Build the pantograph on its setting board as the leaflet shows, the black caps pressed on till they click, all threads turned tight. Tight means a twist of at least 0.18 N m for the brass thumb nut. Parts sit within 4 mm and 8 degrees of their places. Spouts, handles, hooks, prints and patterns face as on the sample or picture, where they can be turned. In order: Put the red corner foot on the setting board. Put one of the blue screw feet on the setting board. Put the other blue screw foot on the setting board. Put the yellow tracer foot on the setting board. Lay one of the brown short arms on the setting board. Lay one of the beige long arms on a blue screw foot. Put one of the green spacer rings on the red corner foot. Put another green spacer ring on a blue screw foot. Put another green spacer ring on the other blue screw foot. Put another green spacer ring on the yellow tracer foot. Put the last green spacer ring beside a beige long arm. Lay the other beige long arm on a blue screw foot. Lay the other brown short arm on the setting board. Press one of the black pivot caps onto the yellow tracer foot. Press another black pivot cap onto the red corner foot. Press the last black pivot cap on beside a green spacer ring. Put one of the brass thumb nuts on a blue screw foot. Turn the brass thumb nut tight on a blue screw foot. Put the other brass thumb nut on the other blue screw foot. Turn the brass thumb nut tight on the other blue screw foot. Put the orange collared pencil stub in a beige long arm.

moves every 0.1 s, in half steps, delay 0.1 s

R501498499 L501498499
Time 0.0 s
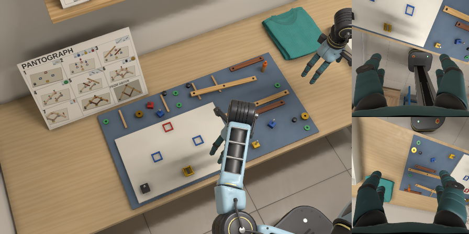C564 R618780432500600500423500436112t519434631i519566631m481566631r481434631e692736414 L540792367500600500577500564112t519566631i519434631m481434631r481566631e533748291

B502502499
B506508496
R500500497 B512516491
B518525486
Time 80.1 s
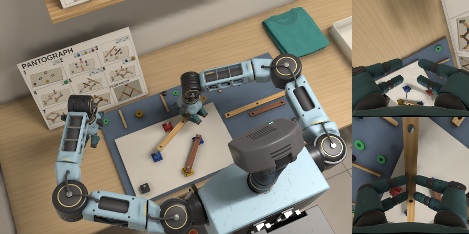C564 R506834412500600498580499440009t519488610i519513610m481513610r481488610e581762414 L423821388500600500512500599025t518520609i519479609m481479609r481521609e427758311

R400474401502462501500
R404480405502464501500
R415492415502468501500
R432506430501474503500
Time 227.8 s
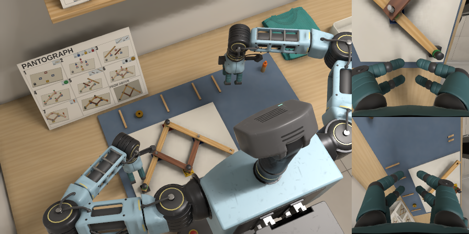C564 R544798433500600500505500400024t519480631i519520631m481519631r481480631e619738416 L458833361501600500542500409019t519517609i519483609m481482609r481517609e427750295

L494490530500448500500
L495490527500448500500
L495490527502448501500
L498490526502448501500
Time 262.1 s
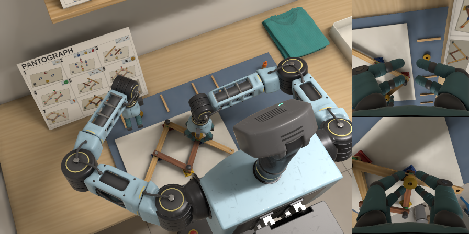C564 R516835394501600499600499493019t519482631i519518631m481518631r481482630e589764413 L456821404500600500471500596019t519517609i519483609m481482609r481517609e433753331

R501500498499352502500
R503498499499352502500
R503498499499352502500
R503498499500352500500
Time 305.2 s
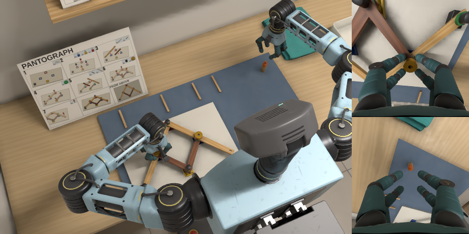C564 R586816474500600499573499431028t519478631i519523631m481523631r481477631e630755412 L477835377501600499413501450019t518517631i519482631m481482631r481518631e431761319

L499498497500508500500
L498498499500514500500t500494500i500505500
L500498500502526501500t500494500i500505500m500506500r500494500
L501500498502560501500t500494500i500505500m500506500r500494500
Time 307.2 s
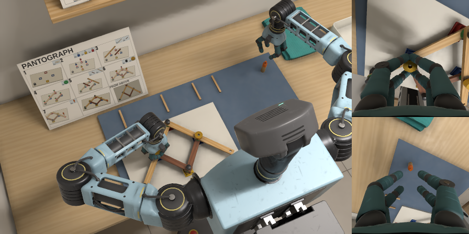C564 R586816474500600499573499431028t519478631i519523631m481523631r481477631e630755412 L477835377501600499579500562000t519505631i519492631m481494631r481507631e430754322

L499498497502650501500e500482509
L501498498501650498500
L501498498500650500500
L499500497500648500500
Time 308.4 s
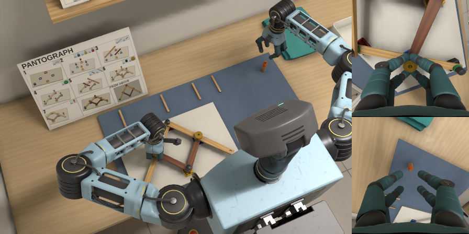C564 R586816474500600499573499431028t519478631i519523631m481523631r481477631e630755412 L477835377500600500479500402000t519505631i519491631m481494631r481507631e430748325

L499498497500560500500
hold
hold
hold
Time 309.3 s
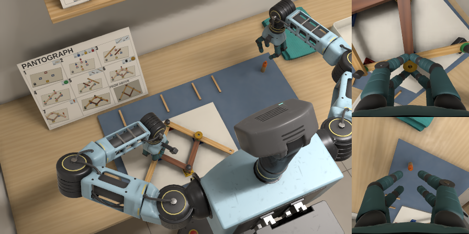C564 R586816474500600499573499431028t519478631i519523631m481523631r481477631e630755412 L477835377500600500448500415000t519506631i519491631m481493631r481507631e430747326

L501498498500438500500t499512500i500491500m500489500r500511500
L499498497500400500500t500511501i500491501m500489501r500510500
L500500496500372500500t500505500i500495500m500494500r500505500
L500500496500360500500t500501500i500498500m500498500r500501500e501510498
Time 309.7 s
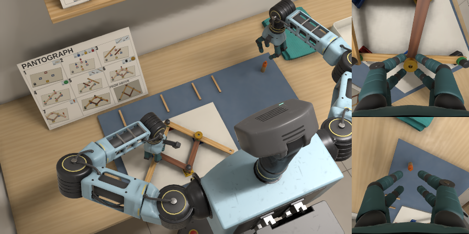C564 R586816474500600499573499431028t519478631i519523631m481523631r481477631e630755412 L477835377500600500481500402020t518519631i519483631m481483631r481518631e430748326

L501500498500354500500t500499500
L501498498500352500500t500498500i500501500m500501500
L501500498500350500500
L499500497500352500500
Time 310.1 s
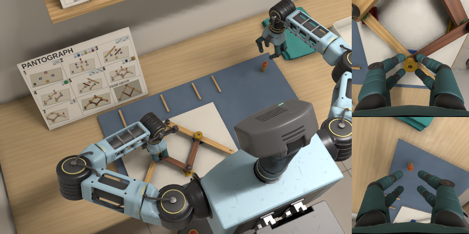C564 R586816474500600499573499431028t519478631i519523631m481523631r481477631e630755412 L477835377501600499557499418020t518518631i519482631m481482631r481518631e430749325

L499500497500352500500
L499498497500352500500e500510496
L501500498500350500500
L501498498500350500500
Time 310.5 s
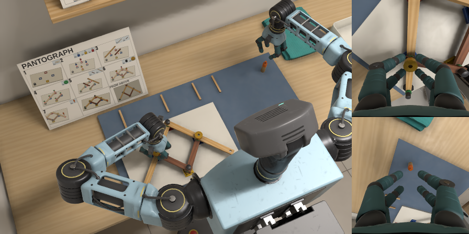C564 R586816474500600499573499431028t519478631i519523631m481523631r481477631e630755412 L477835377501600499599499484019t518517631i519483631m481482631r481518631e430752323

L501500498499350502500
L499500497499352502500
L499500497499352502500e501510498
L501498498500352500500
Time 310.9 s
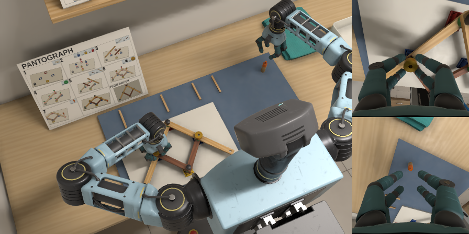C564 R586816474500600499573499431028t519478631i519523631m481523631r481477631e630755412 L477835377501600499579500561019t518517631i519483631m481482631r481518631e430754322

L501498498500350500500
L501498498500350500500
L501500498500350500500e501508498
L499500497500352500500
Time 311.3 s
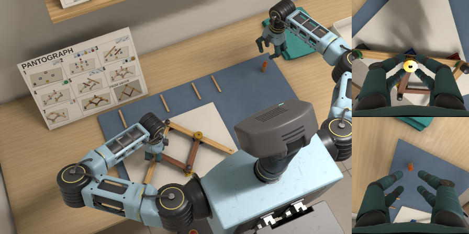C564 R586816474500600499573499431028t519478631i519523631m481523631r481477631e630755412 L477835377501600500510500600019t518517631i519483631m481482631r481518631e430756321

L499500497499352502500
L499500497499352502500
L501500498500350500500
L501498498500350500500
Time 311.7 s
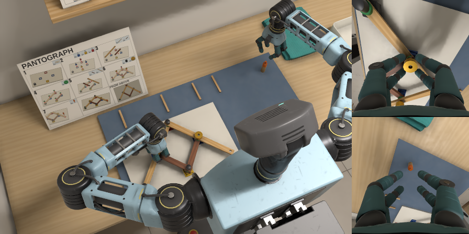C564 R586816474500600499573499431028t519478631i519523631m481523631r481477631e630755412 L477835377500600500435501576019t518517631i519483631m481482631r481518631e430757321

L501500498500350500500e500510496
L499500497500352500500
L501500498500352500500
L501498498500358500500
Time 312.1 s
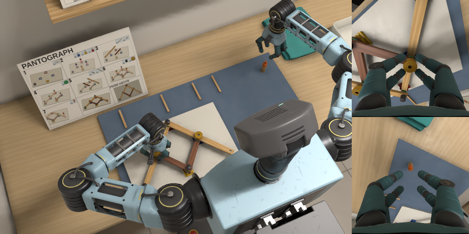C564 R586816474500600499573499431028t519478631i519523631m481523631r481477631e630755412 L477835377500600500400500504019t518517631i519483631m481482631r481518631e430759320

L501500498500396500500
L501498498500440500500
hold
hold
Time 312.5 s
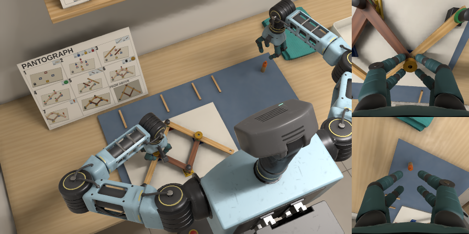C564 R586816474500600499573499431028t519478631i519523631m481523631r481477631e630755412 L477835377500600500412500452019t518517631i519483631m481482631r481518631e431761319

hold
L499500497
Lt500495500i500505500m500504500r500495500
L499498497500504500500
L501498498500508500500i500505500m500504500r500495500
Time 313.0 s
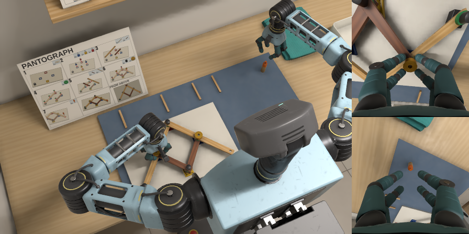C564 R586816474500600499573499431028t519478631i519523631m481523631r481477631e630755412 L477835377500600500413500450015t518515631i519484631m481484631r481516631e431761319

L501498498500514500500t500495500i500505500m500504500r500495500
L501498498500526500500t500495500i500505500m500504500r500495500
L501498498500560500500i500505500m500504500r500495500e499490506
L501498498500598500500t500495500i500505500m500504500r500494500
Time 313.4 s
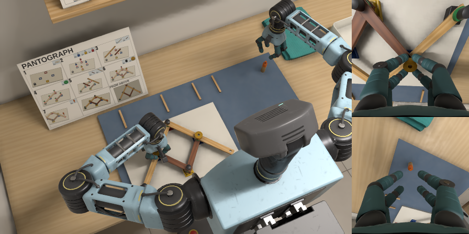C564 R586816474500600499573499431028t519478631i519523631m481523631r481477631e630755412 L477835377500600499409500459004t518510631i519489631m481488631r481511631e431761319

L501500498500628500500t500495500i500506500m500505500r500494500
L499500497500642500500m500505500
L499500497500648500500m500505500r500495499
L499500497500648500500i500505498m500503499r500495498e498486508
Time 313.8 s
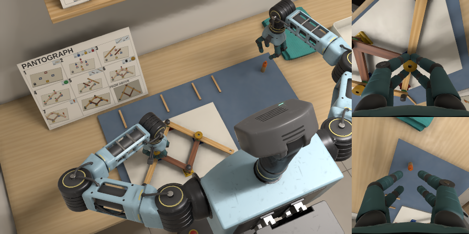C564 R586816474500600499573499431028t519478631i519523631m481523631r481477631e630755412 L477835377500600499403501524000t519507632i519491633m481491632r481509633e430759320

L501500498501648498500t500494497i500510495m500507496r500490495
L501500498501650498500t500492496i500513494m500510495r500487494
L501500498500650500500
L499500497502650501500m500510496e498484508
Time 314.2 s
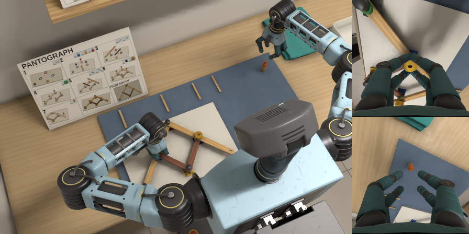C564 R586816474500600499573499431028t519478631i519523631m481523631r481477631e630755412 L477835377501600499451501587000t519505631i519493632m481492631r481507632e430757321

L501500498502648501500
L499500497501648498500
L499500497500650500500
L499500497500650500500
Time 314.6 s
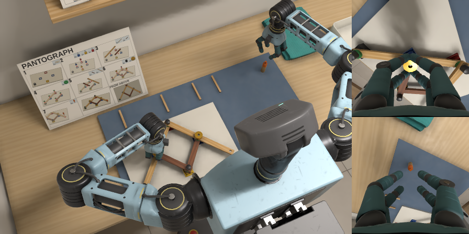C564 R586816474500600499573499431028t519478631i519523631m481523631r481477631e630755412 L477835377501600499529500596000t519505631i519493632m481493631r481507632e430755322

L501500498500650500500e500488509
L501500498501650498500
L501500498501648498500
L499500497501648498500e502484510
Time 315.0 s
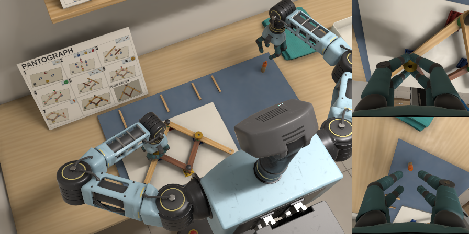C564 R586816474500600499573499431028t519478631i519523631m481523631r481477631e630755412 L477835377501600499590500544000t519505631i519493632m481493631r481507632e430754323

L499500497500648500500
L499500497502650501500
L499500497500650500500
L499500497501650498500
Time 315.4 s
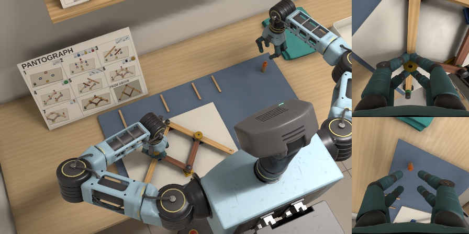C564 R586816474500600499573499431028t519478631i519523631m481523631r481477631e630755412 L477835377500600500594500465000t519505631i519493632m481493631r481507632e430751324

L499500497500650500500
L499500497500650500500e500482509
L501500498500650500500
L501500498500648500500
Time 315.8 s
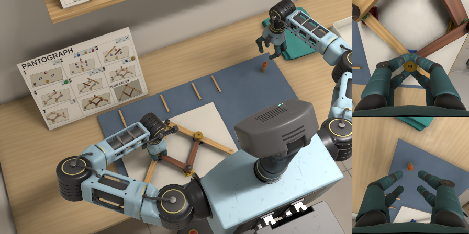C564 R586816474500600499573499431028t519478631i519523631m481523631r481477631e630755412 L477835377500600500539500408000t519505631i519493632m481493631r481507632e430750324

L501500498500648500500
L499500497500642500500
L499500497500604500500
L499500497500560500500
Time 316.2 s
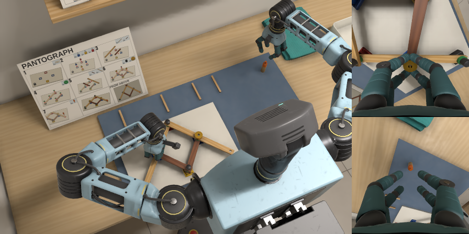C564 R586816474500600499573499431028t519478631i519523631m481523631r481477631e630755412 L477836377500600500470500405000t519505631i519493632m481493631r481507632e430748326

hold
hold
hold
hold
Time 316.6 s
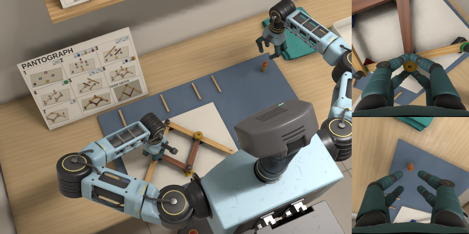C564 R586816474500600499573499431028t519478631i519523631m481523631r481477631e630755412 L477836377500600500446500416000t519505631i519493632m481493631r481507632e430747326

L501500498500496500500m500508496
L501500498500492500500t499498498i500507496m500504497r500494496
L501500498500486500500t499506500i500497499m500496500r500503499
L499500497500474500500t499511500i500490499m500490500r500510499
L499498497500440500500t500512501i500489500m500489501r500511500
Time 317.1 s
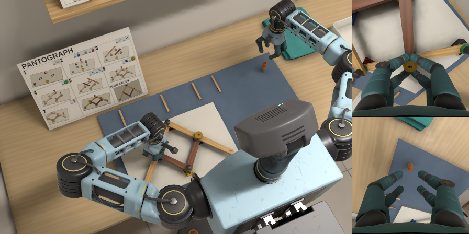C564 R586816474500600499573499431028t519478631i519523631m481523631r481477631e630755412 L477836377501600499450500413000t519508631i519492631m481492630r481508631e430747326

L499498497500402500500t500511500i500489500m500489501r500511500e499504497
L501498498500372500500t500505500i500494500m500494500r500505500
L501500498500358500500t500501500i500498500m500499500
L501500498500354500500t500498500i500501500r500499500
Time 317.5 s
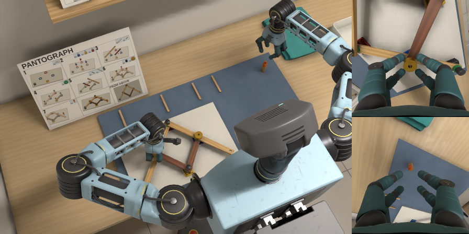C564 R586816474500600499573499431028t519478631i519523631m481523631r481477631e630755412 L477835377501600499500499400022t519519631i519481631m481481631r481518631e430748325

L501500498500352500500e501510498
L500500496500352500500
L499498497500350500500
L499498497500350500500
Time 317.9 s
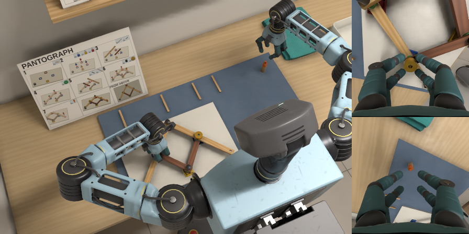C564 R586816474500600499573499431028t519478631i519523631m481523631r481477631e630755412 L477836377501600500572499431019t519518631i519482631m481482631r481517631e430750324

L501498498500350500500
L501500498500352500500
L501500498499352502500e499510497
L499500497499352502500
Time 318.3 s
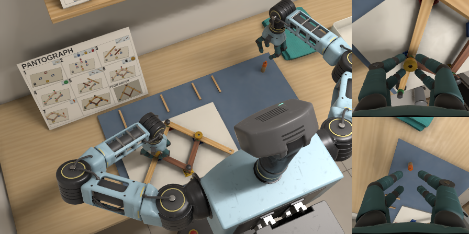C564 R586816474500600499573499431028t519478631i519523631m481523631r481477631e630755412 L477836377501600500600499505019t519517631i519482631m481482631r481517631e430752323

L501500498499352502500
L501500498500352500500
L501500498500350500500e500510496
L499498497500350500500
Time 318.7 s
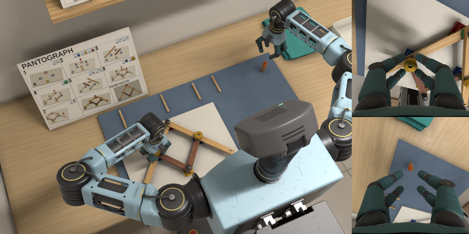C564 R586816474500600499573499431028t519478631i519523631m481523631r481477631e630755412 L477836377501600500565500576019t519517631i519482631m481482631r481517631e430754322

L499498497500350500500
L501498498500352500500
L501500498500352500500
L501500498499352502500e502510501
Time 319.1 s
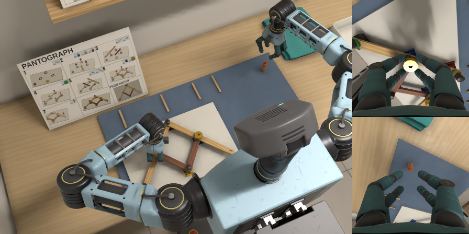C564 R586816474500600499573499431028t519478631i519523631m481523631r481477631e630755412 L477835377501600500490500599019t519517631i519482631m481482631r481517631e430756321

L499500497499350502500
L501500498500350500500
L501500498500350500500
L499500497500352500500
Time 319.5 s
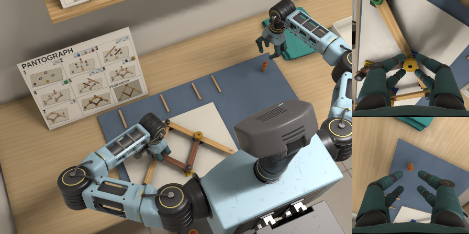C564 R586816474500600499573499431028t519478631i519523631m481523631r481477631e630755412 L477836377500600500420500561019t519517631i519482631m481482631r481517631e430758320

L499498497500352500500e502510496
L499498497500352500500
L501500498500358500500
L501500498500396500500
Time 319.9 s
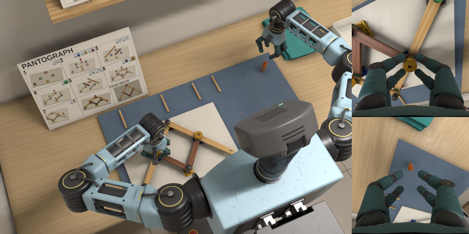C564 R586816474500600499573499431028t519478631i519523631m481523631r481477631e630755412 L477835377500600500401500484019t519517631i519482631m481482631r481517631e430760319

L501500498500440500500
hold
hold
hold
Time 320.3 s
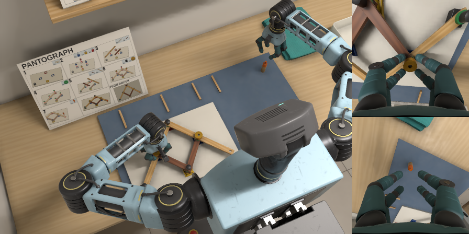C564 R586816474500600499573499431028t519478631i519523631m481523631r481477631e630755412 L477836377500600500413500451019t519517631i519482631m481482631r481517631e431761319

hold
L501498498500504500500t500495500i500505500m500505500r500496500
L501498498500508500500
L501498498500514500500t500495500i500505500r500496500
L499498497500526500500t500495500i500505500m500505500r500496500
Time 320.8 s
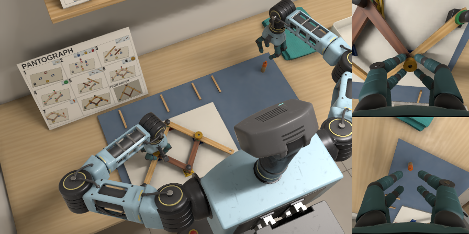C564 R586816474500600499573499431028t519478631i519523631m481523631r481477631e630755412 L477835377500600500412500452013t519514631i519485631m481485631r481515631e431761319

L499498497500562500500t500495500i500505500m500505500r500496500e498492504
L499498497501600498500t500495500i500505500m500505500r500496500
L501498498501628498500t500495500i500505500m500505500r500496500
L501500498500642500500t500495500i500505500m500505500r500496500e496484507
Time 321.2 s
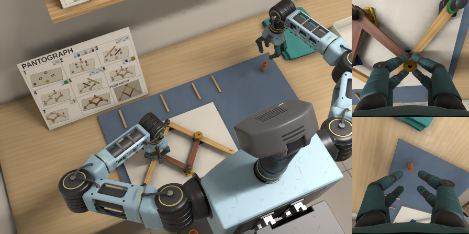C564 R586816474500600499573499431028t519478631i519523631m481523631r481477631e630755412 L477835377500600500403500477003t519509631i519490631m481490631r481511631e431760319

L501500498502648501500t500498500i500502500m500503500r500499500
L501500498502650501500t500497498i500506497m500505498r500495498
L499500497500650500500t499494496i500511494m500509495r500491495
L499500497500650500500t499492495i500514493m500512493r500487494
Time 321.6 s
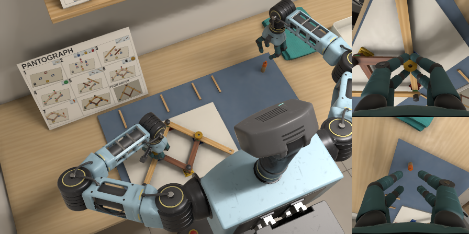C564 R586816474500600499573499431028t519478631i519523631m481523631r481477631e630755412 L477835377501600500415501553000t519507632i519491632m481492632r481510631e430758320

L499500497500650500500e499484511
L501498498500650500500r500489495
L501498498502650501500
L501498498502650501500m500510495
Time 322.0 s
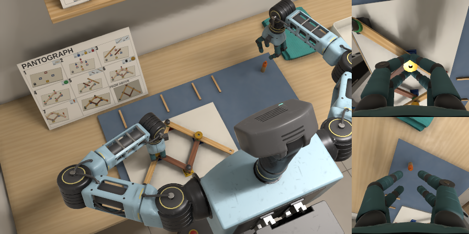C564 R586816474500600499573499431028t519478631i519523631m481523631r481477631e630755412 L477836377501600499481501598000t519505630i519493631m481494630r481508630e430756321

L501498498500650500500
L501498498500650500500e500486509
L499498497500650500500
L499498497501650498500
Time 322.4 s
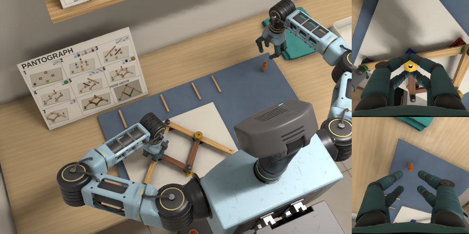C564 R586816474500600499573499431028t519478631i519523631m481523631r481477631e630755412 L477836377500600499558500581000t519505630i519493631m481494630r481508630e430755322

L501498498501650498500
L501498498501650498500e501488507
L501498498500650500500
L501498498500650500500
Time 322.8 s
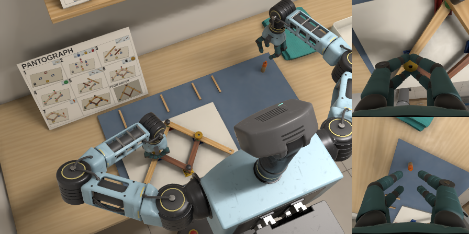C564 R586816474500600499573499431028t519478631i519523631m481523631r481477631e630755412 L477836377501600500599499513000t519505630i519493631m481494630r481508630e430753323

L501498498500650500500e500484509
L501498498500642500500
L500498496500604500500
L500498496500562500500
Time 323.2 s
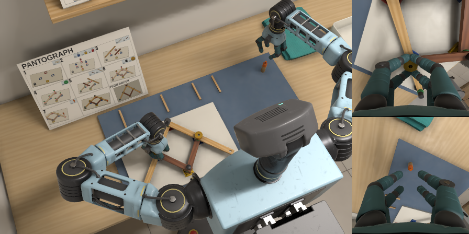C564 R586816474500600499573499431028t519478631i519523631m481523631r481477631e630755412 L477836377500600499578499437000t519505630i519492631m481495630r481508630e430751324

hold
hold
hold
hold
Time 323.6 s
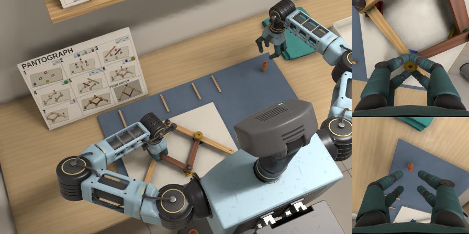C564 R586816474500600499573499431028t519478631i519523631m481523631r481477631e630755412 L477836377500600499559499419000t519504629i519492631m481496629r481508630e430750324

L501498498500538500500
L501498498500568500500
L501498498500568500500
hold
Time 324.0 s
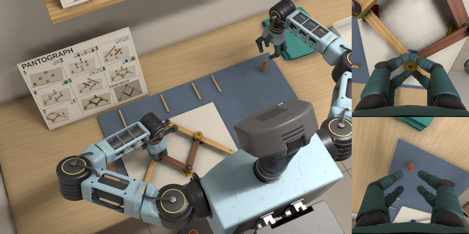C564 R586816474500600499573499431028t519478631i519523631m481523631r481477631e630755412 L477836377500600499546499411000t519504629i519492631m481496629r481509630e430750325

hold
L502498496
hold
hold
